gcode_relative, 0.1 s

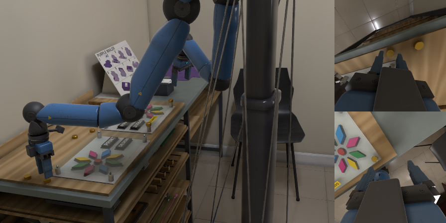R 397 -437 972, 21 -15 -97, -27 -96 9, 94. L 528 442 873, 0 0 -100, 92 -38 0, 38. Base. Camera -429 1335 1533, 43 -83 -35, -90 -44 -5

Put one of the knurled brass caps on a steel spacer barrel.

T2 G91 G1 X-0.1 Y-0.1 Z-4.9
